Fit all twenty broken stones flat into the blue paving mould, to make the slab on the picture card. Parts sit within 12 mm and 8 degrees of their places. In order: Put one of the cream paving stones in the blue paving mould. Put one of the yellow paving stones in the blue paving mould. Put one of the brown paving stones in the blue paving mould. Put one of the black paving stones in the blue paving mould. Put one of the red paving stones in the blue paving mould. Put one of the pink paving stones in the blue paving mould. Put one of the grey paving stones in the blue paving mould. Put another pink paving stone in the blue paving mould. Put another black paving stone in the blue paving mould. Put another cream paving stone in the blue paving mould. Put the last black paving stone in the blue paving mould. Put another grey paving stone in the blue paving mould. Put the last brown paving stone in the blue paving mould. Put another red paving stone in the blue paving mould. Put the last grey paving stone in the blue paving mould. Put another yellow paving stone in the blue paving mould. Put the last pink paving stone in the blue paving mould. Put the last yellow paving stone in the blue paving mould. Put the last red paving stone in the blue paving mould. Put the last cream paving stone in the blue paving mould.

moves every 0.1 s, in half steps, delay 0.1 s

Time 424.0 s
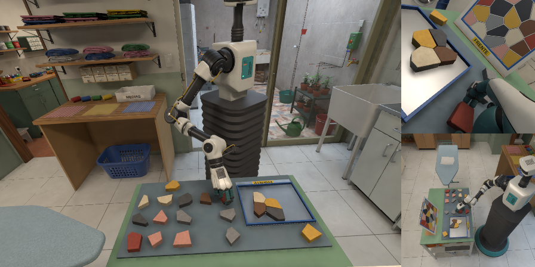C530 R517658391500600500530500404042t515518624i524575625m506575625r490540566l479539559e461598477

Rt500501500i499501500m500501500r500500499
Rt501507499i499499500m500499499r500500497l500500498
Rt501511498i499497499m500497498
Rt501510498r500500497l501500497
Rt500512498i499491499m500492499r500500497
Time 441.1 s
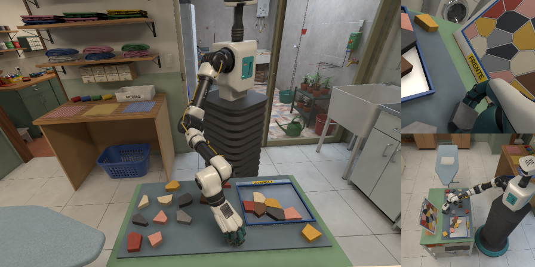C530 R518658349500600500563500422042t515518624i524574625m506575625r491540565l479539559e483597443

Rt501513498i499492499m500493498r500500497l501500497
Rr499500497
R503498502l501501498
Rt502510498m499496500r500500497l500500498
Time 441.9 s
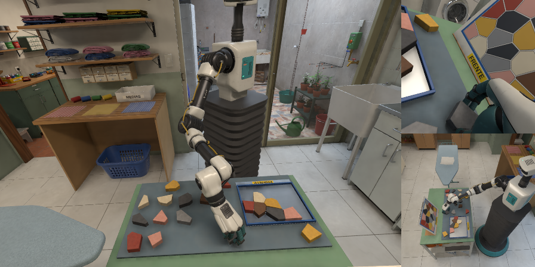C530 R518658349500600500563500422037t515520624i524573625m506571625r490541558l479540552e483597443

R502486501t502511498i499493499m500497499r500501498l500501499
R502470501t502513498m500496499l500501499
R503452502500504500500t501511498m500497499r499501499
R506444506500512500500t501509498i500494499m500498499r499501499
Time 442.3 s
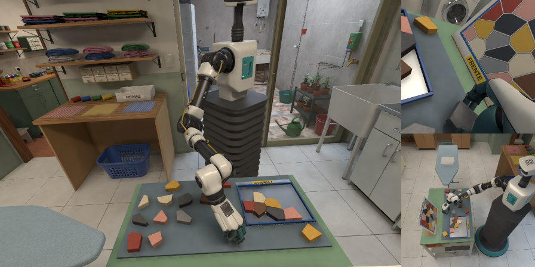C530 R519654349500600500562500422037t515520624i524573626m506571625r490542556l478541551e480596443

R509452508500524500500t501510498i499493499m500497499r499502499l500501500
R515474514500538500500t501511498i499492499m500496499
R521488516500552500500t501513498r500501500
R523496520500560500500
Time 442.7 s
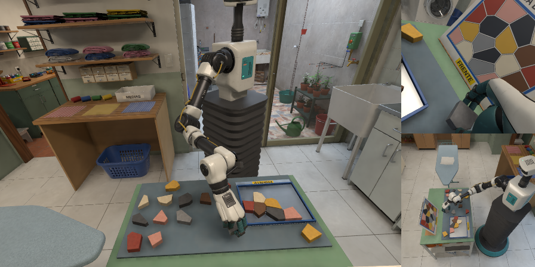C530 R521648351500600500540500408037t515520624i524573626m506571625r490543556l478542551e480598447

R526496519500564500500
R526496519500564500500t501512498
R525496516499564502500
R526498519501566503500
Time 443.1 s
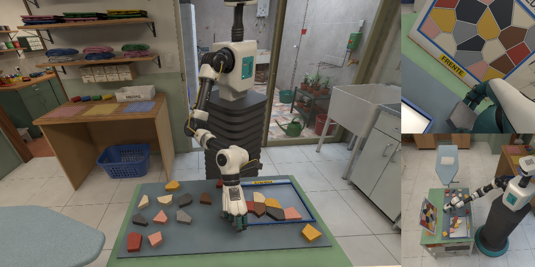C530 R526647354501600500496500400037t515520624i524573626m506572625r490543556l478542551e493606452

R526498519502564501500
R526496519500566500500
R523496520502564501500
R525496521502564501500
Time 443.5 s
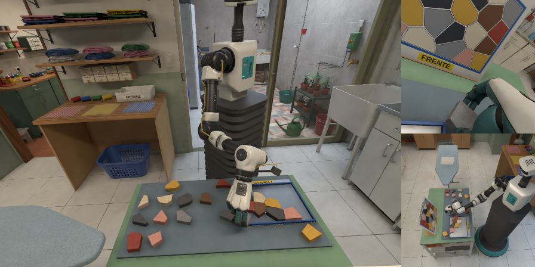C530 R531647358501600500451500413037t515520624i524573626m506572625r490543556l478542551e509610453

R526498519502566501500
R526498519501564503500
R526496519502564501500
R525496521500566500500
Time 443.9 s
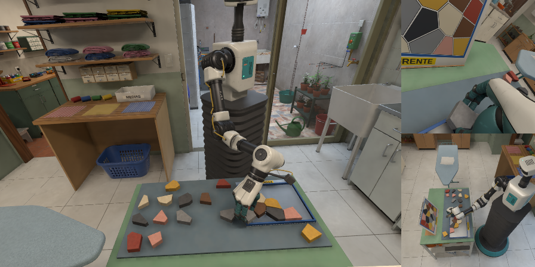C530 R536648362500600500417500444037t515520624i524573626m506572625r490543556l478542551e524607450

R521496519500560500500
R518498516502552501500
R516500513502540501500
R511504509500526500500
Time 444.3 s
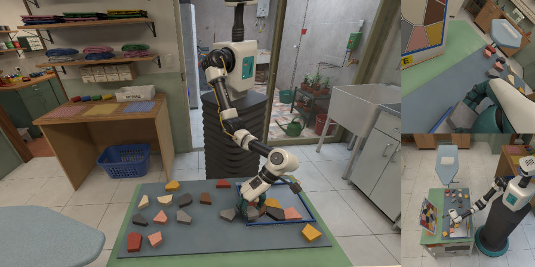C530 R539648365500600500402500479037t515520624i524573626m506572625r490543556l478542551e534602445

R505504508500514500500
hold
hold
R501496503
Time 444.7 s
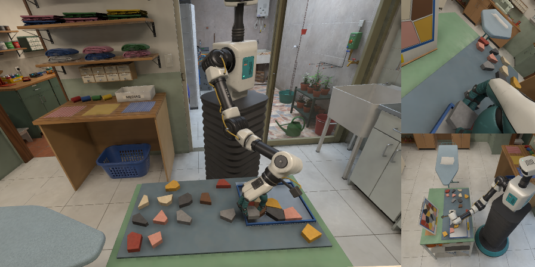C530 R540649365500600500401500485037t515520624i524573626m506572625r490543556l478542551e535601444

hold
R501498503
R502502504
R501508506500498500500
R501512506
R501514506
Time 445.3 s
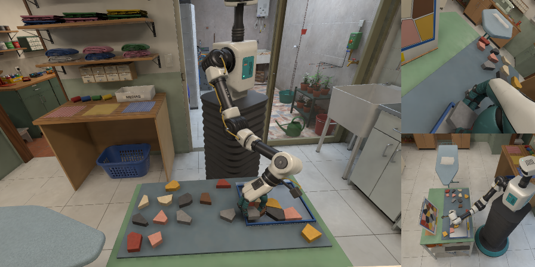C530 R540651366500600501401500484037t515520624i524573626m506572625r490543556l478542551e535602445

R502512504
R501508506499500497500
R496506502501500484500
R489506502504500472500
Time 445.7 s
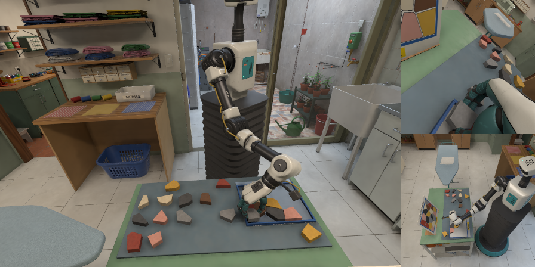C530 R541654366502600501401502484037t515520624i524573626m506572625r490543556l478542551e534603445

R487502501504500469500
R490502501505500474500t500509498i500493498m500497499
R494502501503500485500t500503500i500498500m500499500
R499502502t500499500i500502500m500501500
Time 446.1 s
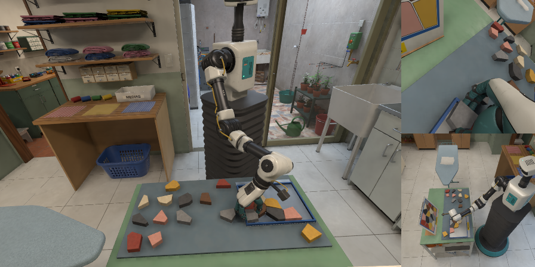C530 R539655366522598504404522484037t515520624i524573625m506571625r490543556l478542551e526604445

Rt501497500i500504500m500504500
Rt501496500i500507500m500506500
Rt501495500i500508500m500506500r500498503l501498503
Rt500498500i500509500r500499503l500499503
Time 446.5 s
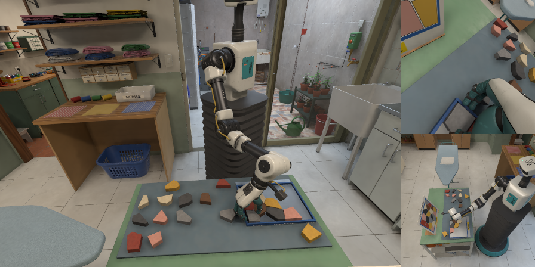C530 R539655366522597503404523484044t515516624i523574625m506576625r490543556l478542551e526604445

Ri500509501r500498506l500499504
Rr500499503l500499502
Ri500499500r500500502l501497504
R502484504499500504500i500497500r500500502l501498503
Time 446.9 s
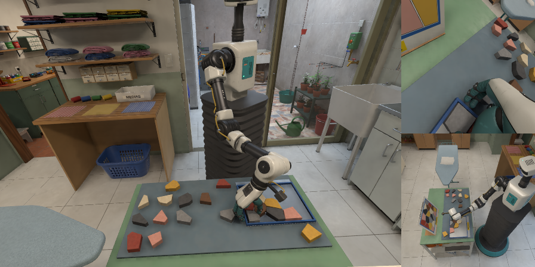C530 R539656366523597504404523484051t515514624i523583626m506579625r490541561l478540555e526604445

R503466502498500511500i500497500
R497456501497500515500t500496500i500502500m500504500r500500502l501500502
R482458498496498517500r500500502
R457470493497492515500r500500502
